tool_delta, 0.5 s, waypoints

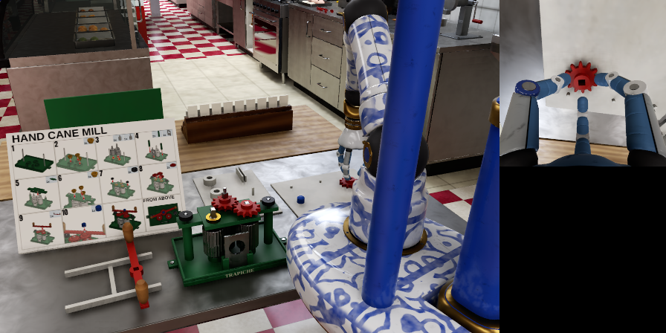R 303 637 1239, 1 100 -1, -100 1 0, 40, tips 0 -28 146, 24 14 146, -24 14 147. Base. Camera 689, -1 44 90, 100 1 0

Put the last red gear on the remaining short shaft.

R498501508500499500499t500502500i499499500m501499500 B500500500
